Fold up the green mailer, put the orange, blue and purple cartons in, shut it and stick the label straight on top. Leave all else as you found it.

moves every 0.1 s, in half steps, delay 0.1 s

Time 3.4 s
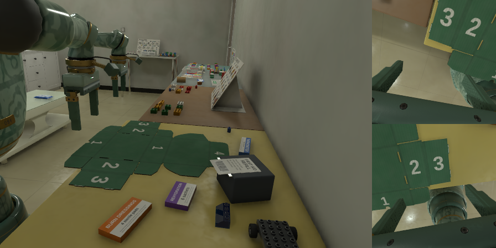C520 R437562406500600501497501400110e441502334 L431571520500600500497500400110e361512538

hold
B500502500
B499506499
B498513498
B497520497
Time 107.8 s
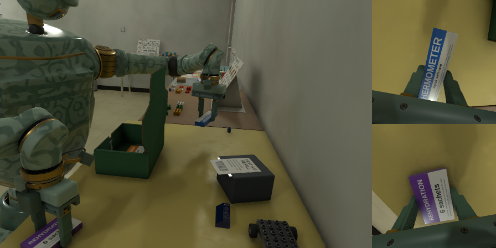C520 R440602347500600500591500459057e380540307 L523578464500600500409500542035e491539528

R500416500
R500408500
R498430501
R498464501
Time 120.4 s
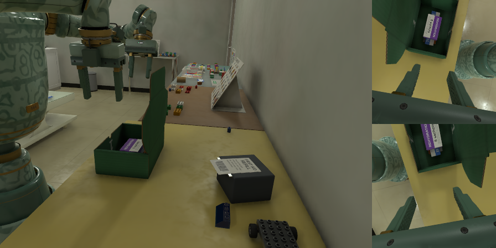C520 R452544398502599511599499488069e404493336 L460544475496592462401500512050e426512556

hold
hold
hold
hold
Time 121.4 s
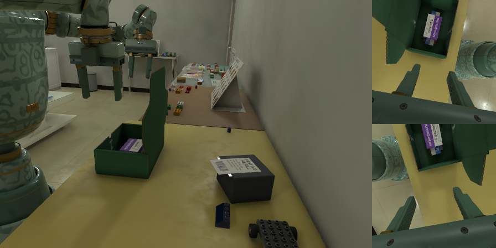C520 R452544397501599511599500488069e404493336 L460544475496592462401500512050e426512556

R598490484510504497500 L593514520458498504500
R616496485513504498500 L618520527451496504500
R604508489513504498500 L609524518452496503500
R566532498 L571534492467496500500
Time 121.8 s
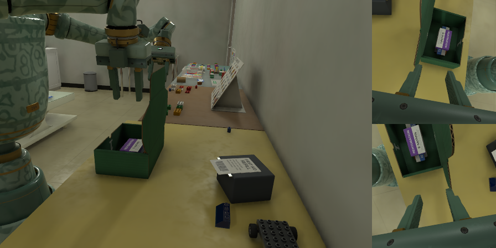C520 R471543395502598518599500486044e409495341 L479548478493578438401499510044e425518554

R530556507 L531548464484498499500
R510568513 L507552450
R502564513 L500548450
R499540508502500499500 L497530470499498498500
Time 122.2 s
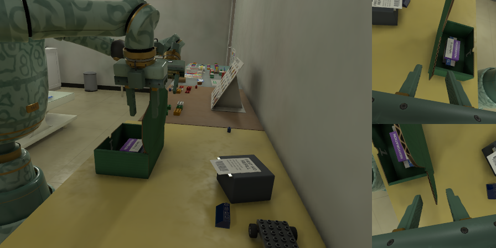C520 R478554396503598520599500485044e414502347 L485558471493571430400499509044e427526546

L497510490
R498498501 L497500500
hold
hold
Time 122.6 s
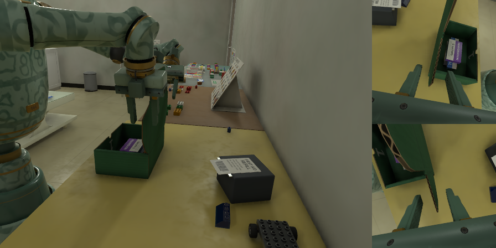C520 R478558397503598521599500485044e414505348 L485560468494571429400500509044e426529544

hold
R501498502500496500460 L501496502500504500460
R502498503500494500460 L502496503500506500460
R502498503500494500466 L502498503500504500466
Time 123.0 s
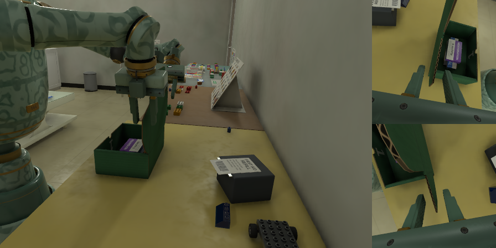C520 R478558397503598521599500487018e414505348 L485560468493570429401500510019e427528544

R498498501500500500500 L498498501500498500500
R490498503499520498500 L491500502500480497500
R481498504499540496500 L481502502502460496500
R473500508501554494500 L473502500501444494500
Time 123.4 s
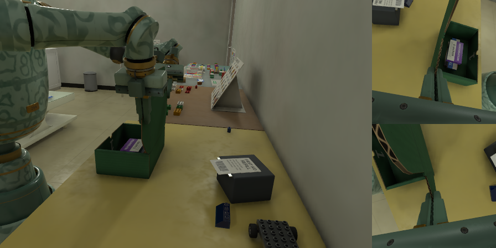C520 R477558397505598520598499479002e414505348 L485560469500571429400501501002e426529546

R470500510501564494500 L468504497499434496500e446522558
R472500513502572496500e485478476 L467506492498430497500e452522543
R473500518502576496500 L466508488498428497500e466524521
R477500520505576496500 L468508481496428498500e481536492
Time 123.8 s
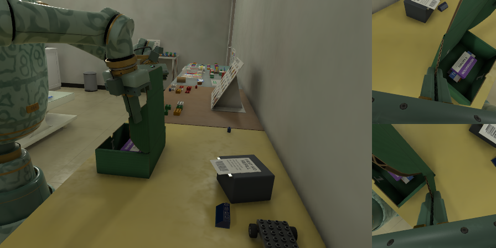C520 R471558400519597515577495436002e409502341 L478560468536569437411505454002e415533558

R478502521505576496500 L472508479496426498500e494552462
R485502524506576498500 L478508474496426501500e506562431
R489500526507574500500 L484508472494428499500
R492500526506572498500 L487508472495430496500
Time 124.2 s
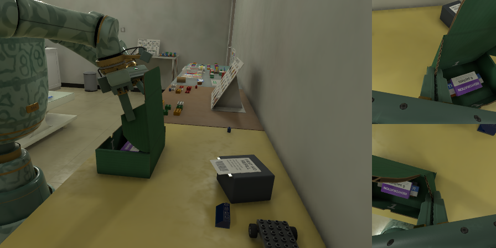C520 R467558405528596505530497405002e410498342 L472560464566566463449503414003e413543551

R489502526507566492500 L485510474494436492500
R484506522506554485500 L483512478492448486500
R480510517504540479500 L480516483493462480500
R474516512501522472500 L474522492496478471500e474524489
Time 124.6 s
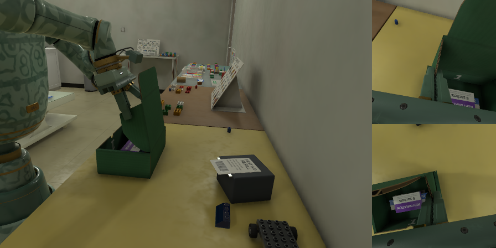C520 R465560409536593495486500401002e414494347 L469561459581558492491499400002e410557529

R468522507497506462500 L470528500497492462500e480508530
R465528504493496458500 L469534506500504457500
R466532501492492456500 L470536507501508454500
R470534500489490456500 L474540509505510454500
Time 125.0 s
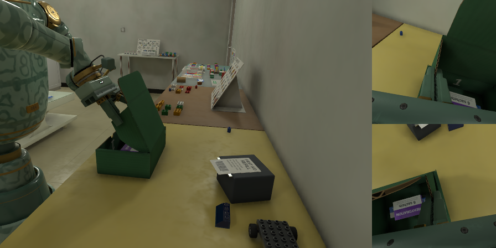C520 R459565411561579491483503402002e414498347 L463567459594533494495496400002e405560532

R473534500487488460500 L477538510506510455500
R483520500491492474500 L485526506506508471500e496494515
R493506500
R498498501500500500500
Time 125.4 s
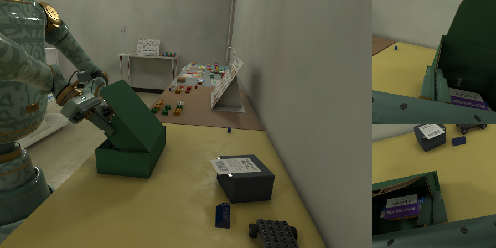C520 R454571410579561491489499401002e413510348 L459572461599508488488499401002e403559539

hold
R498498501500500500540
R498498501500500500540
R498498501500500500540
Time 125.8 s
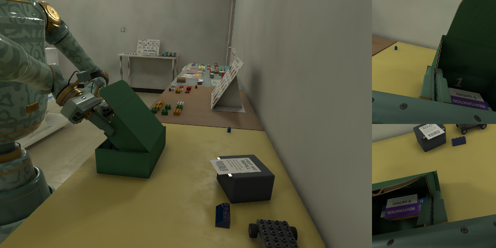C520 R454571410579561491489499401016e413510348 L459573461599509488488500401002e403559539

R500500500500500500535 L500502500
hold
hold
hold
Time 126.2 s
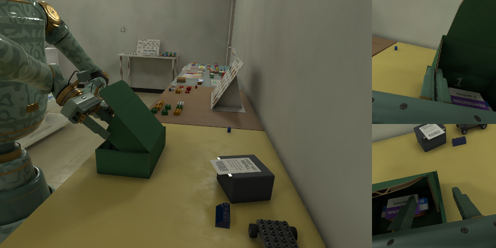C520 R454570411579561491489499401066e413510348 L459573461599508488488500401002e403559539

hold
R496496501500500503500
R477482502501500512500
R461468502503500518500e498466491
R466472495502500516500
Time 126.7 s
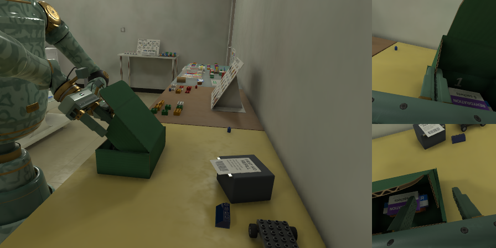C520 R451568411575565491489499401066e413509348 L459573461599508488488500401002e403559539

R480484483502500516500
R487490440502502533500
R490484400503500548500
R492474406501490544500
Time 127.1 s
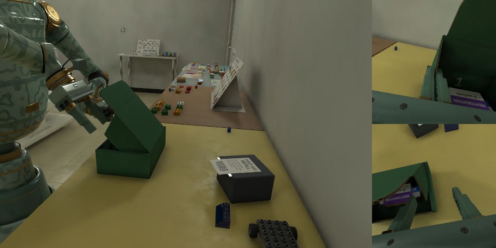C520 R446564402561579492489499401066e408501341 L459573461599508487487500401002e403559539

R498466434496476535500
R508454471487458522500
R516446498481440512500
R518442511479432508500
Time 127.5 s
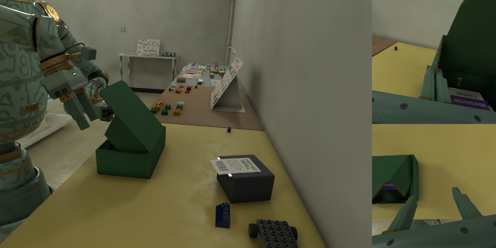C520 R446556391543590499513493401066e393492327 L459573460599508488487500401002e403559539

R518442514478432507500
R518442514479432506500
R519442516479430506500
R521444524479430506500
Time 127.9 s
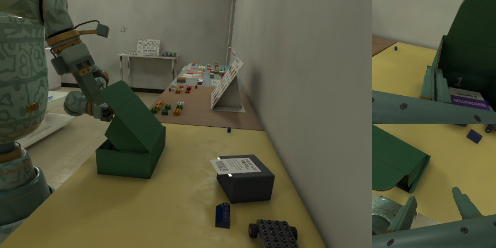C520 R450544394537593506559481422066e393486328 L459573460599508487487500401002e403559539

R520450540479434508500
R521464574482446509500
R523482608483460510500
R522494623486470511500e583464618
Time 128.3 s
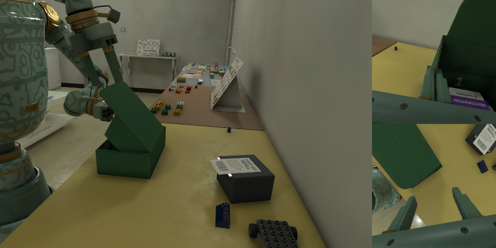C520 R455535406528596507588477458066e401480336 L459573460599508488488500401002e403559539

R520496627487474512500e574474625
R519498626487476510500e564486632
R520500623487478510500
R515502604492482509500
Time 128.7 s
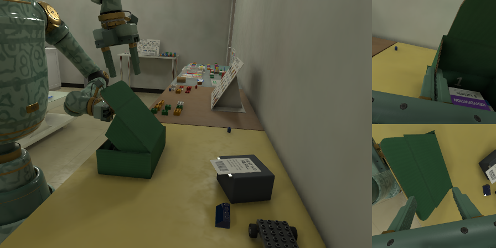C520 R459534432519598501596482478066e418474362 L459573460599508488488501401002e403559539

R512510583493484508500
R510534547497490502500
R503558520499496498500
R486554505498500491500
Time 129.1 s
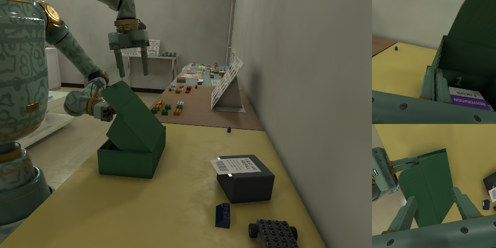C520 R462539447514599498598486488066e424477382 L459573461599508488488501401002e403559539

R471536502498500484500
R470528503498500477500
R474534502498500474500
R483542500498500481500
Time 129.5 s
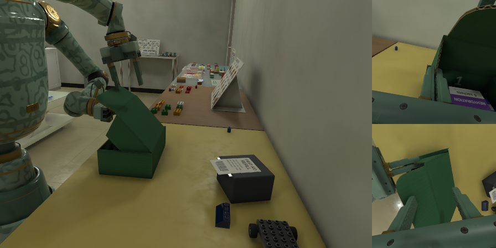C520 R457547448527596496596473489065e425479382 L459573461599508488488501401002e403559539

R492546499500500490500
R503550498501500502500
R512552496501500514500
R519546496502500526500
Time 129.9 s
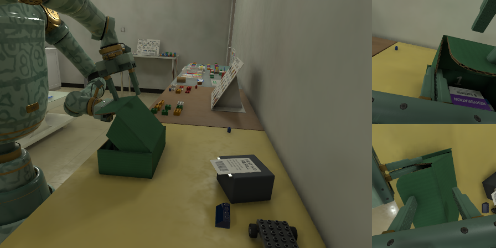C520 R456557449531595497594469489066e425483382 L459573461599509488488501401002e403559539

R519538496502500529500
R505510496499502506500
R489484498497502480500
R483468500497500470500
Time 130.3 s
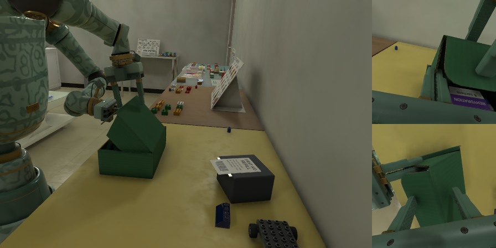C520 R458561448521598497597479488066e427489383 L459573460599509488488501401002e403559539

R487468500498500477500
R494480499499500488500
R499494498499500496500
hold
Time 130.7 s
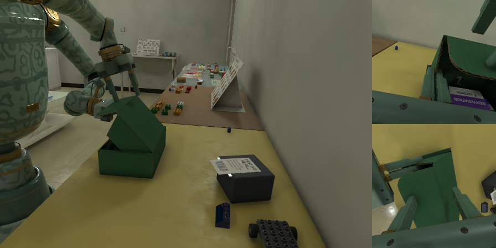C520 R456556448534594496593466489066e425483382 L459573461599509488488501401002e403559539

hold
L499498498499500498512
hold
hold
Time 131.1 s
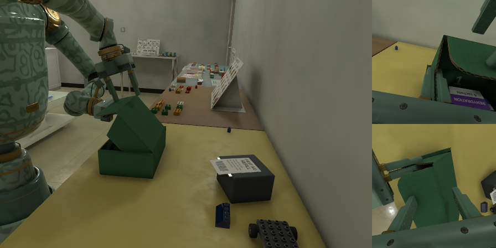C520 R456556448534594496593466489066e425483382 L459573460599509488488500401013e403559539

L498500501
L494500502
L468498504501500502500
L443496508501500504500
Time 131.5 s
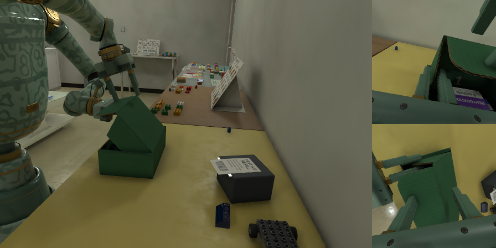C520 R456556448534594496593466489066e425483382 L458573461599508488488500401014e403559539

L454500515501500514500
L483506520503500528500e493494520
R500500500 L502512526504498542500e502488523
L506518528505498546500e504488522
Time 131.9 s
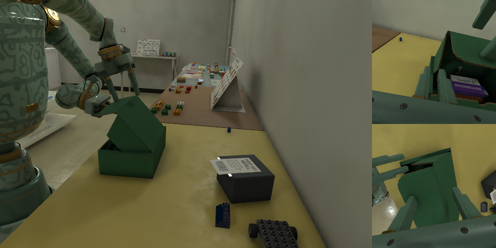C520 R456556448534594496593466489066e425483382 L451573464597523488488501401014e398560543

L508530517502500533500
L511538504501500514500
L510528500
hold
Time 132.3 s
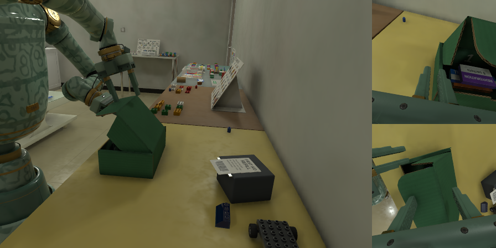C520 R456556448534594496593466489066e425483382 L453580467590542489488500401014e399559546

L500500500
hold
L499502498
L498510494500496500500
L497518492500492500500
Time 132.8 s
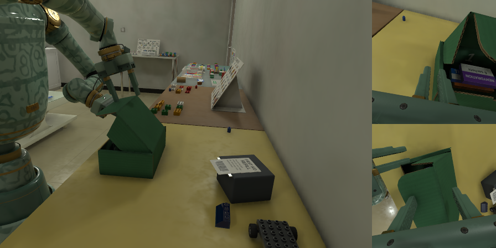C520 R456556448534594496593466489066e425483382 L453581467590542489488500401014e399559545

L496520495
L498520497
hold
hold
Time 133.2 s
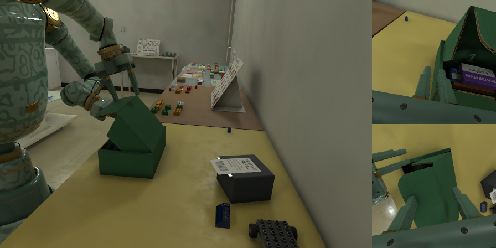C520 R455556448534594496593466489066e425483382 L453582466591540493492500400013e397561543

L499518498
hold
hold
R488522497499496496500
R475542494500494493500
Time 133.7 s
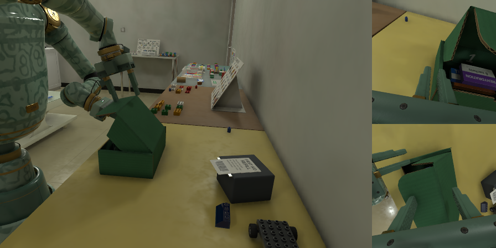C520 R455556448535594496593465489066e425483382 L453582466592539492492499400013e397561543

R480550493500494497500
R496544495500498503500
R515538496500500510500
R525530496501500514500
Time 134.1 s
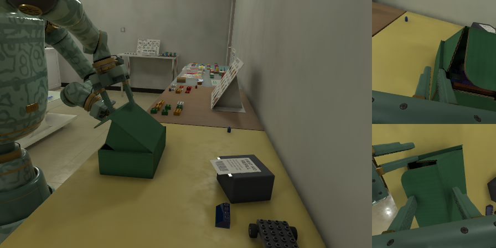C520 R452566447535594497593465492066e426488382 L453582466592539492492499400014e397561543

R528524497502500519500
R529520496502500519500
R528520497500500517500
R522520496501500514500
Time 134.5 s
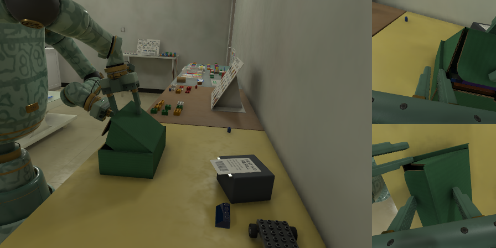C520 R457571447522598498597478491067e427494381 L453582466592539492492499400014e397561542

R512524499500500503500
R500530500499500488500 L499516498
R493532500499500478500 L497510500
R490530500498500477500 L498502501
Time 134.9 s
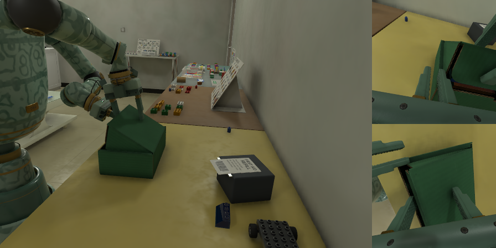C520 R458575447523597498597477491067e427497382 L453582466592540492492499400014e397561542

R490524500 L501498512
R487518500500500503500 L503492520
R484516499502500519500 L509490526
R481514502502500529500 L512492523
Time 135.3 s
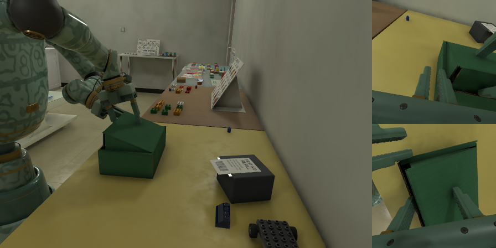C520 R456579447529596497595471492068e427499383 L453581469591542492492500400014e397560545

R481514502502500533500 L513494520
R484514502504500532500 L511496514
R488516501503500528500 L508498507
R493516500501500522500 Le507494502
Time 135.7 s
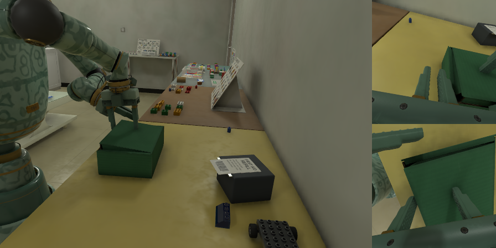C520 R453582447508600500599492491066e427502382 L456580472590542492491500400014e397558549

R496514501
R498510501
R498508501
hold
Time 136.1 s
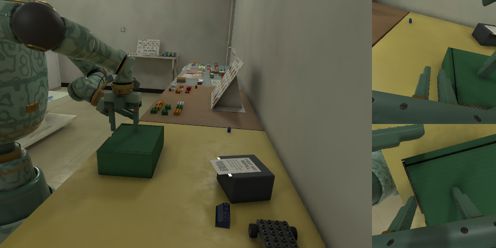C520 R453584447501600500600499492066e427505383 L456580472590542492491500400014e398557549

hold
hold
hold
L501500502
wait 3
R500470500500500500464 L506486508512522513486
R505438496 L509472518526546525500
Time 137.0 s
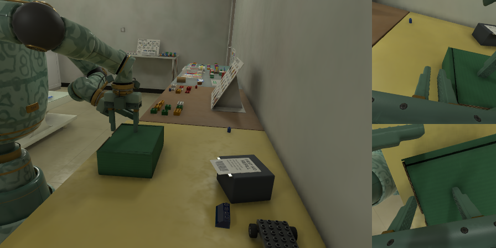C520 R453584447501600500600499492066e427505384 L456580473590542492491500400014e398557549

R519436486501498492500 L508464524532556529500e546388578
R533460468501496484500 L504464525533556530500
R560474443502494473500e492478449 L502464523534556532500
R582480426502490466500 L502464523533556530500
